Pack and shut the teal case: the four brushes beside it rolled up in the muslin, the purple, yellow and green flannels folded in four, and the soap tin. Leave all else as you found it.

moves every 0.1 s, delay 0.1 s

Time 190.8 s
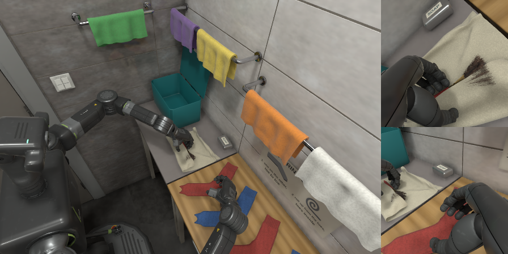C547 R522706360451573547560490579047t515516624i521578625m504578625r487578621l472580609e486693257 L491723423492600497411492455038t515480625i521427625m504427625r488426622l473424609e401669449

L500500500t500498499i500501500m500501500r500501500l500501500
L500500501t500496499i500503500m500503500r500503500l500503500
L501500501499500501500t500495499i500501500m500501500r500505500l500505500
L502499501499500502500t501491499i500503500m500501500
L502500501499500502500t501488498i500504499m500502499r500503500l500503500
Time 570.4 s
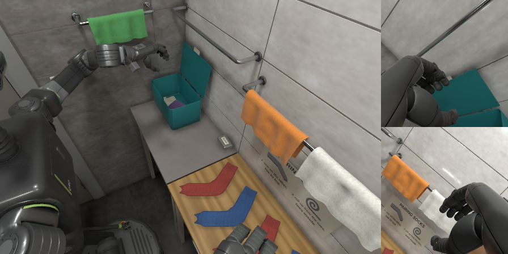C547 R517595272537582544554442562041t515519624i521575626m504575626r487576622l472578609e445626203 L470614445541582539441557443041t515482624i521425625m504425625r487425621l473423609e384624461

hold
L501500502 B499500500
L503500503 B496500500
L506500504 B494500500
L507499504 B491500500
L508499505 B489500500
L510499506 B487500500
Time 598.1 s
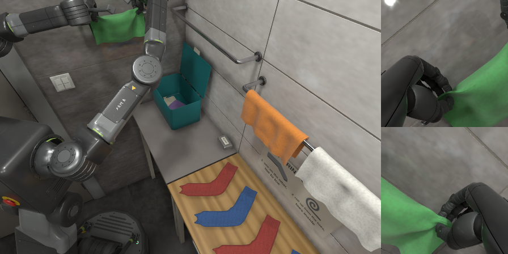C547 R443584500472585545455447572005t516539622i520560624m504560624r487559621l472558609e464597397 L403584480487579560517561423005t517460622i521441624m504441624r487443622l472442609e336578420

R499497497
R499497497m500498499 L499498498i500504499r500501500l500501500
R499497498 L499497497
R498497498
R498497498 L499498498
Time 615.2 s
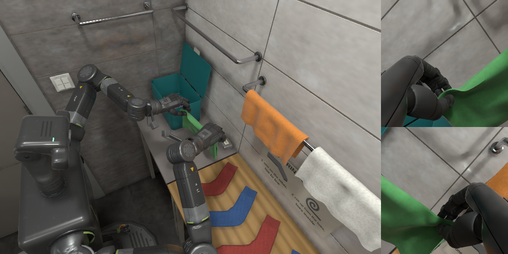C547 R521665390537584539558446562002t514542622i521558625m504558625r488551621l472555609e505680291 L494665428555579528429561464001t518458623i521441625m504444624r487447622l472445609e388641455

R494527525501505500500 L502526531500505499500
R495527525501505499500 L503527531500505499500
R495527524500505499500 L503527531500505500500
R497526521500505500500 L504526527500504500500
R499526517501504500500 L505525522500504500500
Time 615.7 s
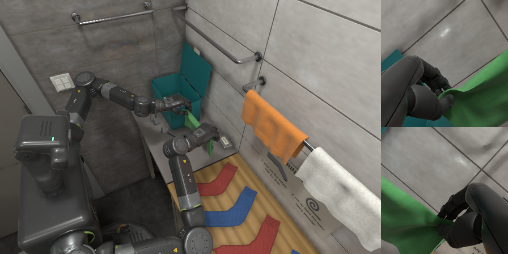C547 R519679403540584536563446556002t513542622i521558625m504558625r488551621l472555609e501687302 L496679444557579523427561471001t518458623i521441625m504444624r487447622l472445609e379652459

R503526513501503499500 L507525516500503500500
R504525510500502500500 L508524513500502500500e504510501
R504520507500502500500 L507519509500502499500e505506500
R503514505 L504514506
L501507503
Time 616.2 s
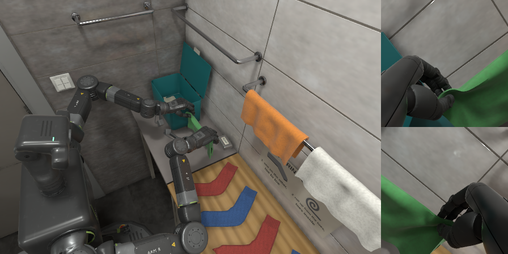C547 R521690409542584535565445553002t513542622i521558625m504558625r488551621l472555609e498692306 L500691450558579520426562474001t518458623i521441625m504444624r487447622l472445609e379656460

R500502499 L500502500
hold
hold
hold
hold
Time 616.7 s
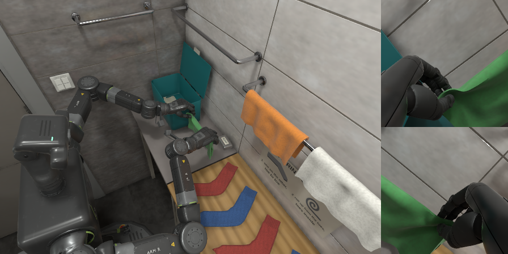C547 R521691409542584535565445553002t513542622i521558625m504558625r488551621l472555609e497693306 L500692451558579520426562474001t518458623i521441625m504444624r487447622l472445609e380657460

hold
R501499497 L501498499
L502498498
L501498498
R500499498
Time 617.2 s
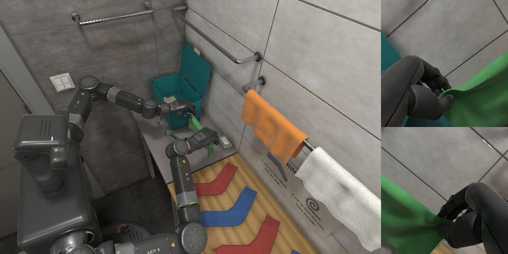C547 R521691409542584535565445553002t513542622i521558625m504558625r488551621l472555609e498693305 L501692450558579520426562474001t518458623i521441625m504444624r487447622l472445609e380657460

hold
hold
hold
hold
hold
hold
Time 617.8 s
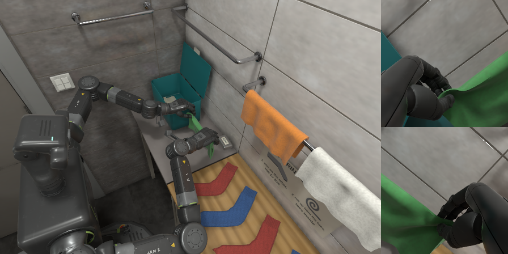C547 R521692409542584535565445553002t513542622i521558625m504558625r488551621l472555609e498693305 L501691450558579520426562474001t518458623i521441625m504444624r487447622l472445609e380657460

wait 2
R500503499 L500502499
R500507499 L500507499
R500513499501501499500 L500513499501500501500
R499515498 L500515498
R496515497501500498500 L497515497
R493513496501500498500 L493513495500500499500
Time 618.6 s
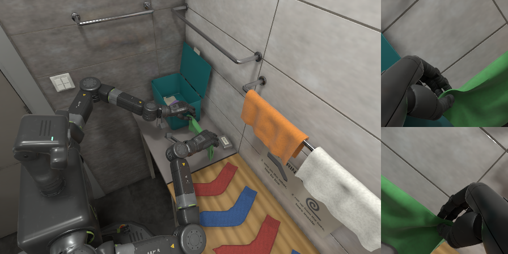C547 R521697409543583535564444552002t513542622i521558625m504558625r488551621l472555609e496697304 L501697450558579521425561474001t518458623i521441625m504444624r487447622l472445609e381660460

R491511494502500498500 L490511494
R489511493 L489511494501500499500
R489511493501500499500e499508494 L489510494
R489511493501500499500 L489511494500500499500
R488511493501500498500 L488510493
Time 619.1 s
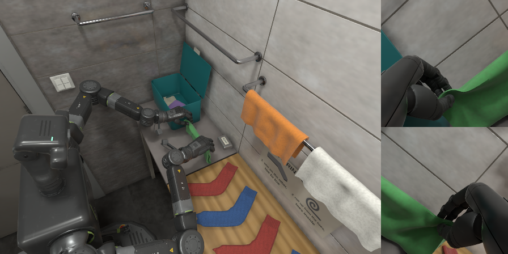C547 R517704407545581537563441551001t513542622i521558625m504558625r488551621l472555609e495702301 L496704448559578521426563474001t518458623i521441625m504444624r487447622l472445609e377664460

R487510493502500498500 L487510493500500499500
R486511492 L487510492
R487511492501501499500 L487510492e493503500
R487511492501501499500 L487511492501500500500e493503500
R487511492501500498500 L487510493501500499500e492504500
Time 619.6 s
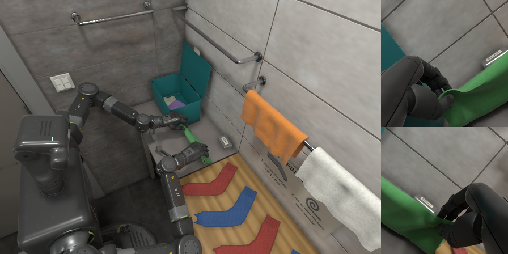C547 R510710404548579539561439550001t513542622i521558625m504558626r488551621l472555609e493708298 L490709445560577521427563474001t518458623i521441625m504444624r487447622l472445609e373667460

R487510492 L487511493
R487510492501500499500 L487509493
R487509493502500499500 L487509493
R488508493e496506495 L487508493500500499500
R488508493501500499500e497505496 L487508492
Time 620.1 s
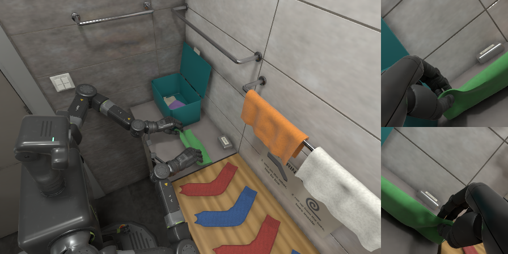C547 R504715401549577540560436549001t513542622i521558625m504558626r488551621l472555609e490713295 L483715442561577522428564475001t518458623i521441625m504444624r487447622l472445609e369669460

R488508492e496506496 L488507493501501499500
R488508492501500499500e495508496 L488508493
R488506493501500499500e495507497 L489506493
R489505493501500499500e496506498 L489505493500500499500
R489504494501500499500e496505498 L489503494
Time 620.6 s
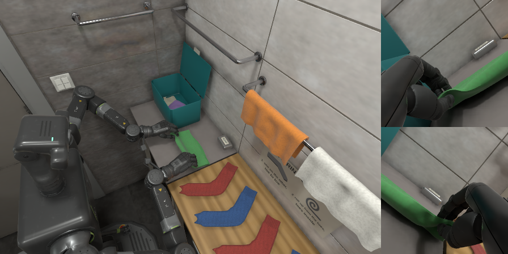C547 R498719398551576541559435548001t513542622i521558625m504558626r488551621l472555609e488716293 L478719439562576522428565476001t518458623i521441625m504444624r487447622l472445609e366671460

R490504494 L489503494
R490503494501500499500 L490502494501500499500
R492502495 L492502495
R494501496 L494502496
hold
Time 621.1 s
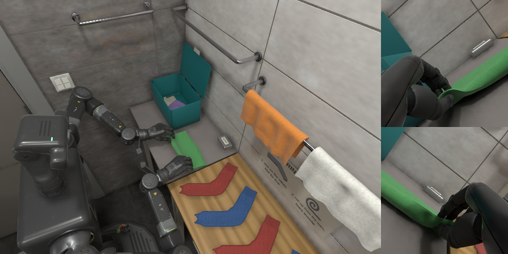C547 R493721395552574543558433547001t513542622i521558625m504558626r488552621l472555609e487718292 L473721437563574522430567476001t518458623i521441625m504444624r487447622l472445609e363672459

R498499498
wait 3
Rt503512495i500491497 Lt499487495m500503500
Rt503512496m500494498 L499499499t499488496i500511497m500502500
R499499498t503507498i500494498m500496498r500501500l500502500 L498499498t498492497i500508498m500501500r500498500l500498500
R498499497500500499500t502498501i500499500m500500499r499506500l500506500 L497499498500499500500t497502500i500503499m500498500r500495500l500495500
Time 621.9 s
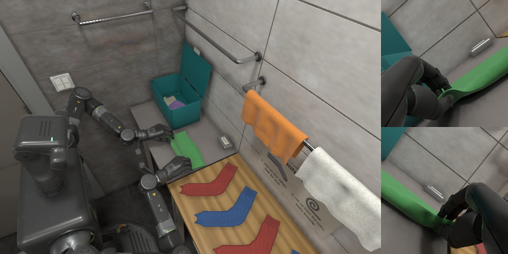C547 R493721395551575542558433547002t514541623i521559625m504558626r488552621l472555609e487719292 L472721436563574522430567476001t518458623i521441626m504444625r487447622l472445609e363672459

Rt501491501i500503500m500503499r500508500 L498499497t497509501i500498500m500494501r500492499l500494500
R498499498t501492501i500502500r500508500l500506500 L498499497t497507501i500500499m501497501r500494500l500494500
R498499498t501489501i500506500m500506500r500509500l500507500 L498498497t498511501i500494500m501494501r500492500l500492500
R497498498t500495501i500503500m500503500r500505500l500505500 L497498498t499504500i500498500m500498500r500497500l500496500
R497498498t500494500i500505500m500505500r500506500l500507500 L497498498t500507500i500493500m500494499r500494500l500493500
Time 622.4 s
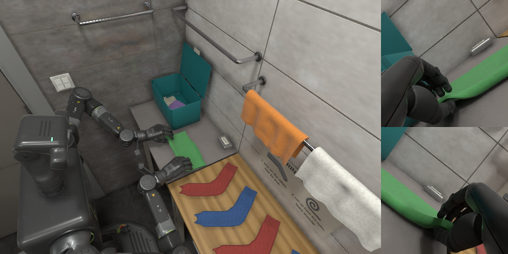C547 R492721394552574542557433547019t515530624i521564625m504564625r488564621l472565609e486719292 L471721436563574523430567475018t515470624i521437625m504437626r487436622l473435609e362672459

R496498497t500498500i500502500m500502500r500503500l500503500 L497498498t500501500i500498500m500498500r500498500l500498500
R495498496t500497500i500504500m500504500r500504500l500504500 L495498496t500504500i500496500m500495500r500496500l500496500
R493497495 L493497495m500497500
R490496494499500501500 L490496494
R488495494e500500504 L489495494499500501500
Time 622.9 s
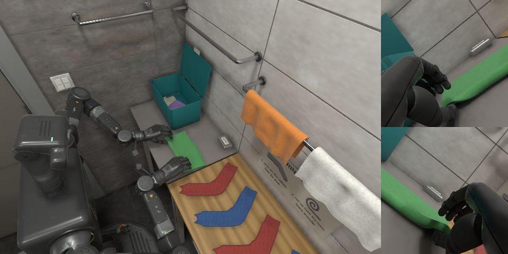C547 R489720393552574542557433547027t515526624i521568625m504568625r488569621l472570609e486720292 L468720434563575523430567475027t515474624i521433625m504432625r487432622l473430609e360672458

R489492493499500501500 L490492493499500502500
R492488491499500502500 L493489495499501503500
R497480490497499504500 L499483497499503505500
R500473489495497505500 L504478499498504508500
R502468488494497506500e513482505 L507474500497504509500
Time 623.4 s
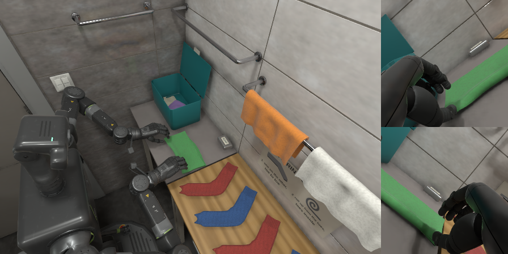C547 R485713389547579540560438551027t515526624i521568625m504568625r488569621l472571609e487717293 L466714433557580519424560476027t515474624i521433625m504432625r487432622l473430609e355669457

R503466487494497507500e514479506 L508472500497504510500
R503466487494497507500 L508472500497505510500
R503467488494497506500 L508473500497505509500
R502472490495497505500 L506477500498504507500
R502479492497498504500 L504483499498503506500
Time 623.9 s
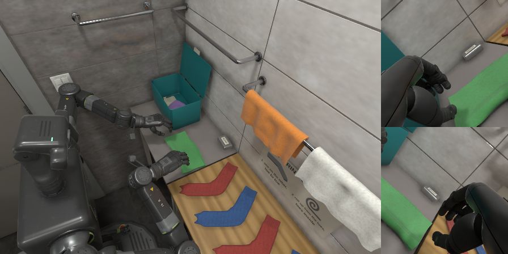C547 R486697383536587534563451560027t515526624i521568625m504568625r488569621l472571609e493708296 L469702433545588511414547480027t515474624i521432625m504432625r487432622l473430609e356664458

R501488495498499502500 L502490498
hold
hold
hold
hold
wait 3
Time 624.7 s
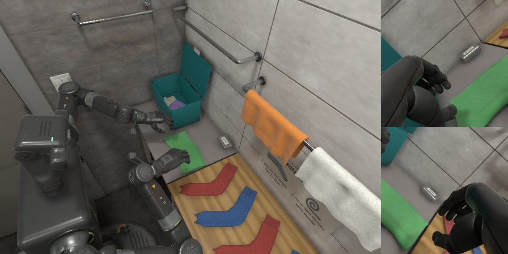C547 R487695382534588532563453562027t515526624i521568625m504568625r488569621l472571609e494706297 L470700433543590509412544480027t515474624i521432625m504432625r487432622l473430609e357664458

R502496494501499500500t500499500l500501500 L501499498501503502500t500501500i500499500r500499500l500499500
R504492489501497500500t500497500i500502500m500502500r500502500l500502500 L504499497501507503500t500502500i500497500m500498500r500497500l500497500
R507488483501495499500 L507497496500511505500
R509486480501494499500t500497500i500502500m500503500r500503500l500502500e509493475 L508496496500514507500t500503500i500497500m500497500r500497500l500497500
R511485478501494500500i500502500l500502500 L509495495500516507500e511489502
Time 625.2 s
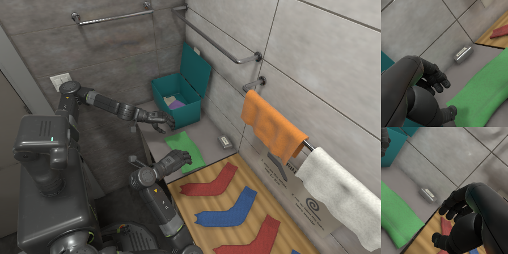C547 R489691377533588535559452565032t515523624i521570625m504570625r488571621l472573609e496705290 L472700432537593504408538493032t515476624i521429625m504430625r487429622l473427609e359662458

R511484478501494500500t500497500i500503500m500503500r500503500l500503500 L509495495501516507500t500503500i500498500m500497500r500498500l500498500
R511483477501494499500 L509495496501516507500i500498500l500498500
R510484477501494499500t500497500i500502500m500502500r500502500l500503500 L509496495500516507500t500503500i500497500m500498500r500497500l500497500
R510484478501494500500i500502500m500502500r500502500 L509496495500516507500m500498500
R510484478501493500500t500498500l500502500 L509496495501517507500t500502500
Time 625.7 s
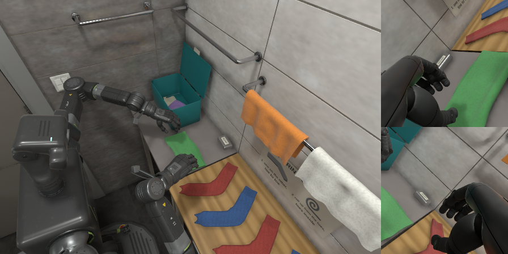C547 R494683366529587540552450570039t514520624i521574625m504574625r488574621l472577609e499701275 L476698430526597496405526520039t514480624i521426625m504426625r487425622l473423609e367657459

R509486480501494499500 L509499494501517506500
R508487482501495499500 L509502494502517506500
R507489486501496500500 L509505494503517505500e523495501
R507489487501496500500 L509507494503517504500
R506490488501496499500 L509508494503517503500
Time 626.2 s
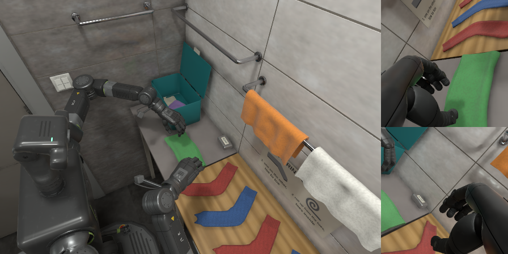C547 R499677358526586544545449574041t514519624i521575625m504575625r488575621l472577609e499699263 L481700427514599494414516548041t514481624i521425625m504425625r487425622l473423609e378655459

R506489487502496499500 L509508494503517503500
R505490487502496500500 L509508493503517503500
R506490487501496500500 L509508493503517504500
R506490488501496499500 L509508494503517504500
R506490488501496499500 L509508494503517504500
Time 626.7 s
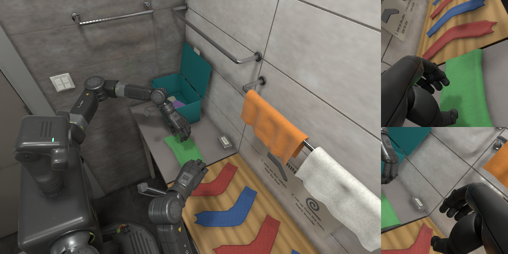C547 R502672353524585547539447575041t514519624i521575625m504575625r488575621l472577609e498697255 L486705424507600496431508572041t514481624i521425625m504425625r487425622l473423609e392657458

R506490489501495499500 L509509494503517503500e529500493
R506490489501495500500 L509510494503516503500
R506492489502496500500 L508514495503514503500
R505493490502497499500 L507519494502511502500
R504494492501497499500 L505521495502507501500
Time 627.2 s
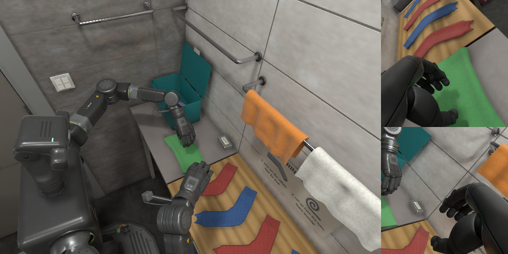C547 R505668347521583551533445577041t514519624i521575625m504575625r488575621l472577609e495696248 L490712422500600499452501588041t514481624i521425625m504425625r487425622l473423609e405659455

R502495494501498499500 L503521497501505501500
R501498497501499500500 L501520499
L500518499
L500513500
L499509500
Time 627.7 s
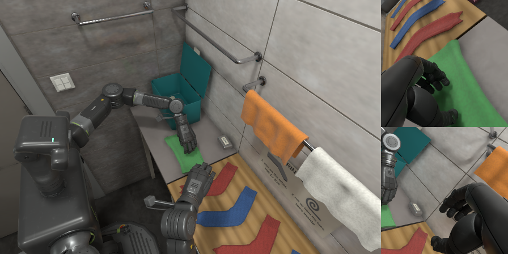C547 R506668346521583552531444577041t514519624i521575625m504575625r488575621l472577609e494696246 L491722421499600500456500590041t514481624i521425625m504425625r487425622l473423609e408664454

L499504500
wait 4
Li499499500m500499500
R498499501 L499500500
hold
hold
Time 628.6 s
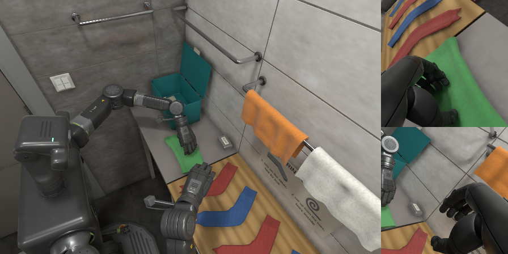C547 R506668346521583552531444577041t514519624i521575625m504575625r488575621l472577609e495696246 L491723421500600500456500590041t514481624i521425625m504425625r487425622l473423609e408664454

L499499500t501501500
Lm500500501
Li501500500
L499500500t501501501
L499501500
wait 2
L499501500
Lt500501500
hold
L499502500m500500499
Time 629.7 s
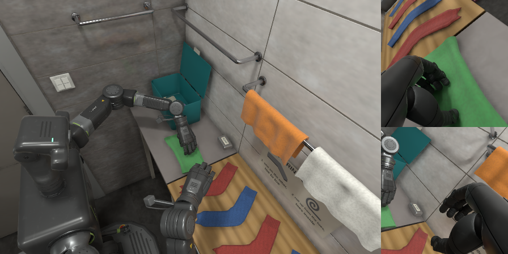C547 R506668346521583552531444577041t514519624i521575625m504575625r488575621l472577609e495696246 L491723421500600500456500590042t515481625i521425625m504425626r487425622l473423609e408665454

hold
Lt500501499i499500500
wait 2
Lm499500501
Lm500499500r500503500l500503500
Lt500493500i500504500m500501500r500505500l500505500
Lt501485498i500508499m500503499
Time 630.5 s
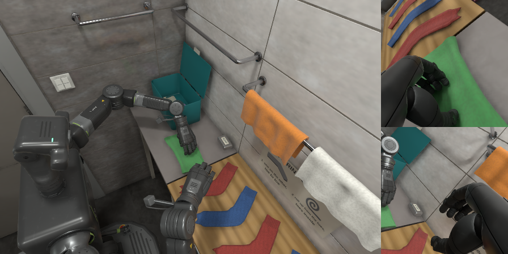C547 R506668346521583552531444577041t514519624i521575625m504575625r488575621l472577609e495696246 L491724421500600500456500590041t515481624i521425625m504425625r487427622l473426609e408665454

Lt501480496i500511498m500505499
Lt501483496i500510498m500506499r500503500l500503500
Lt501489497i500508499m500506500r500504500l500504500
L498501500t501493498i500507499m500505500r500505500l500505500
Lt501494499i500507499m500504500r500504500l500504500
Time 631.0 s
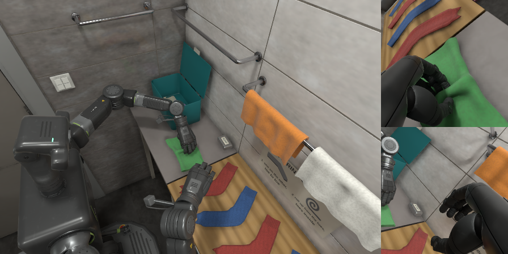C547 R506668346521583552531444577041t514519624i521575625m504575625r488575621l472577609e495696246 L491724421500600500456500590014t516462621i521435624m504433624r487433622l473431609e408665454

Lm500504500r500504500l500504500
L499502500t500496499r500503500
Lt501492498i500508499m500504500r500503500l500503500
Lr500503500
Lt501490497i500508498m500504500l500502500
Lt501488496i500509497m500504499r500503500l499502500
Ll499502500
L498501500m500504499l500502500
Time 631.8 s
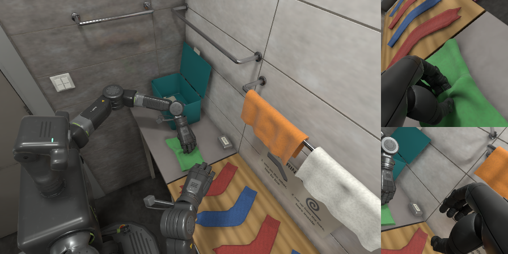C547 R506668346521583552531444577041t514519624i521575625m504575625r488575621l472577609e495696246 L491724421500600500456500590010t515463622i521439624m504438624r487440622l472439609e408665454

Li499508498
Lt502487496
L499502501i499508498r500501500l500501500
Li500509498
Lt502486495m500504500r500502500l500501500
Ll500501500
Li499510497l500501500
L498501501t502485495m500504499r501502500l500501500
Ll500501500
L498502501l500501500
Li500509497m501504499r500502500l500501500
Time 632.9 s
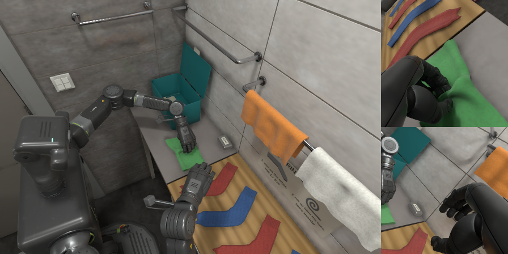C547 R506668346521583552531444577041t514519624i521575625m504575625r488575621l472577609e495696246 L491724421500600500456500590006t513462623i521441624m504440624r488443622l473441609e408665454

Lt504485494
hold
Ll500501500
Lt504485495
L498501500
L498498500i499509497m500504499
L499495500i499510497
L499490500t504485494m500505499r500502499
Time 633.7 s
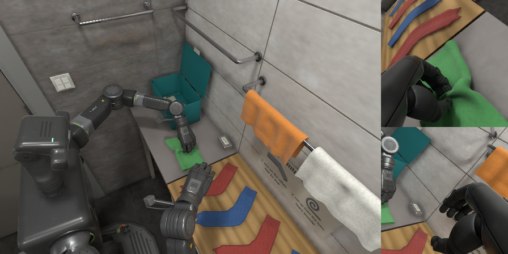C547 R506668347521583552531444577041t514519624i521575625m504575625r488575621l472577609e495696246 L491723421500600500456500590005t513461623i522441625m504441625r488444622l473443609e408665454

L499484500l500501500
L499481499t504484494i499510497
R499499499 L499481499m500505498
L500481499r500502500l500501500
L500479499i499510496
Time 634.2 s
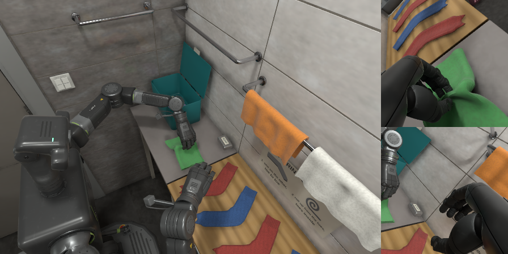C547 R506668346521583552531444577041t514519624i521575625m504575625r488575621l472577609e495696246 L491715421500600500456500590005t513462623i522442625m504442625r487446622l473444609e407662454

L499476499e500488499
L499472500e499487499
L499470500t504483494e501485498
L500470499i499510497
L499469499
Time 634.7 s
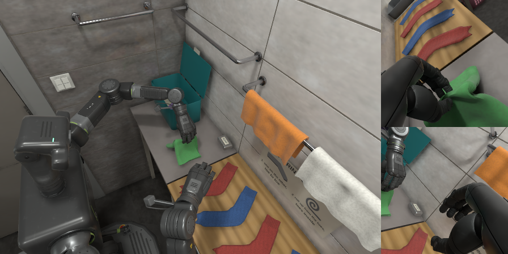C547 R506668346521583552531444577041t514519624i521575625m504575625r488575621l472577609e495696246 L491702421500600500456500590005t513462623i522442625m504442625r487447622l473445609e407655453

L499469499m500505498
L499469500i499511496l499501500
L499471500500499500500t504482493m500506498r500501500
L497475501500494500500
L496478501500488500500e488488502
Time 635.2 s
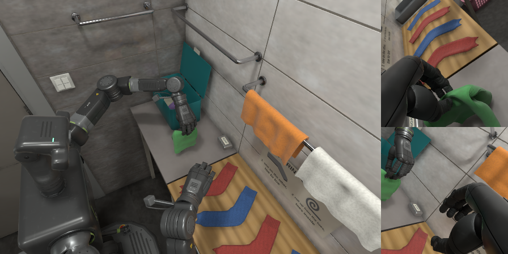C547 R506668346521583552531444577041t514519624i521575625m504575625r488575621l472577609e495696246 L491688421500600500453500588005t513462623i522442625m504442625r487447622l472446609e407650452

L495480502500484500500e485487503
L495481503501483500500i499511496e484487502
L495482503501483499500e485488502
L495482503500483499500
L495482503500483500500r500501499
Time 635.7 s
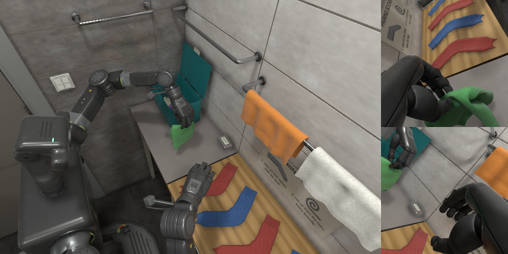C547 R506668346521583552531444577041t514519624i521575625m504575625r488575621l472577609e495696246 L489678423500600501430500571004t511462623i522443625m504442625r487447622l472446609e399644454

L494483503500483500500
L493485504500483500500l500501500
L490488506500483500500r500501500
L488492507500483500500
L486494508500483499500
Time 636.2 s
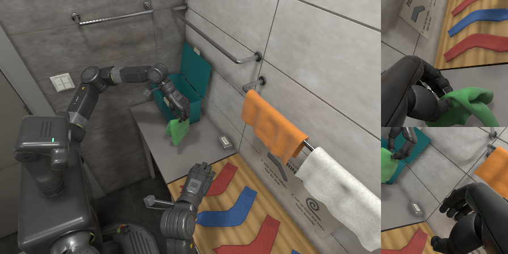C547 R506668346521583552531444577041t514519624i521575625m504575625r488575621l472577609e495696246 L485672426500600500412500547004t510462623i522443625m504442625r487447622l472446609e391640454

L485495509500483500500e478493501
L484495509500483500500e479495501
L485495509501483500500e481497501
L485496509501483500500e483499501
L486495509500483500500e484497500
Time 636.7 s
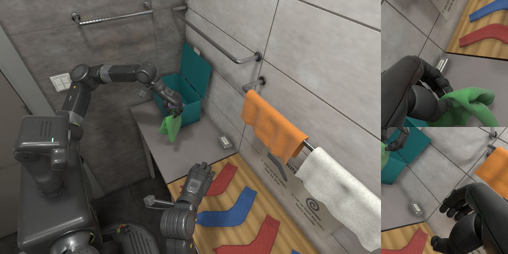C547 R506668346521583552531444577041t514519624i521575625m504575625r488575621l472577609e495696246 L478670431500600501402500519004t510462623i522444625m504442625r487447622l472447609e381639455

L485495509500484500500
L483495512500484500500
L482497514500483500500
L480498518500483500500
L478498520501483501500
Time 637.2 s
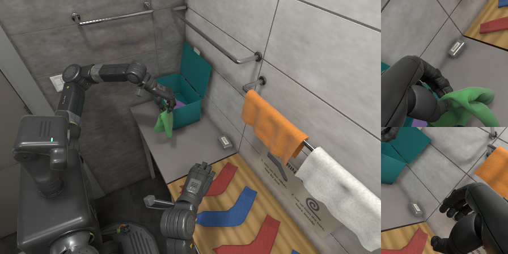C547 R506668346521583552531444577041t514519624i521575625m504575625r488575621l472577609e494696246 L470669438500600500401500489004t509461623i522444625m504442625r487447622l472447609e372640456

L477498522501483501500
L478498522500483500500
L478499523500483500500
L478499524500484500500e482507499
L478499527501488500500
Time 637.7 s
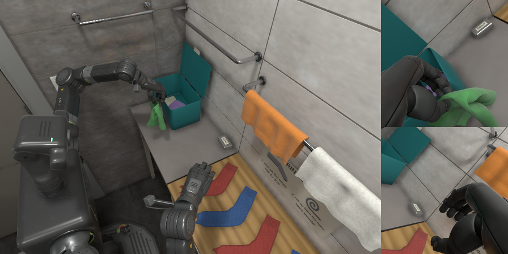C547 R506668347521583552531444577041t514519624i521575625m504575625r488575621l472577609e495696246 L459669450500600500408500461003t509461623i522444625m504442625r487447622l472447609e362644456

L479498531501493500500
L480499534500496501500
L481499536
L481499536500499500500
L481498536501498500500
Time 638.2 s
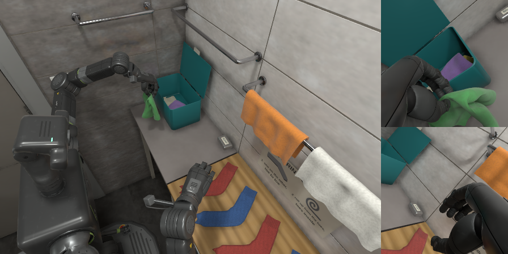C547 R506668347521583552531444577041t514519624i521575625m504575625r488575621l472577609e495696246 L449669467500600500411500454003t509461623i522444625m504442625r487447622l472447609e355651456

L481498537
L482499536500498500500
L484499534
L488500531
L492501528501499500500
